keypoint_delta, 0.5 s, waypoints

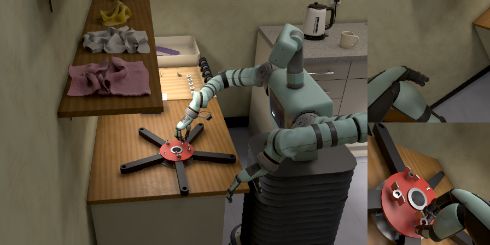R -6 1051 1516, -2 100 2, -85 -1 -52, 9, tips 13 25 105, 20 46 105, 6 46 105. L 182 811 882, 0 100 0, 96 0 29, 81, tips 13 10 103, 18 -89 104, 3 -90 105. Base. Camera 1123, 0 54 84, 100 0 0

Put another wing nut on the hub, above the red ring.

R500506500491499498507500505t502515495i498492497m499494497 L500500500t500500500i500500500m500500500 B500500500
